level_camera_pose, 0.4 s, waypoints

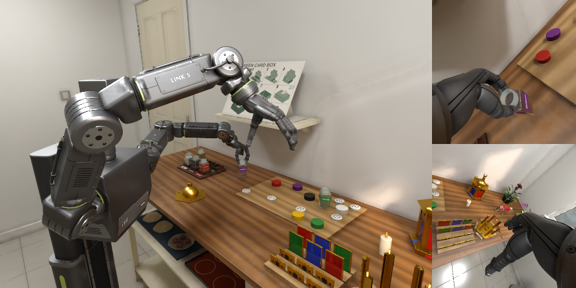R 114 192 625, 0 100 0, 97 0 -23, 81, tips 13 -10 103, 18 89 104, 3 90 105, -11 90 102, -24 88 86. L 111 512 1381, 0 100 0, -86 0 -50, 30, tips 14 -15 105, 20 -58 105, 6 -57 104, -8 -35 47, -18 -35 43. Base. Camera 1491, -1 29 96, 100 5 0
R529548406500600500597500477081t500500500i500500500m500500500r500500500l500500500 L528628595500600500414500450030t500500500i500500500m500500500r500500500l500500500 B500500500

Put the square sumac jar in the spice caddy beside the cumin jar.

L504627628500600500436500423015t502484497i499511497m500505498r500501501
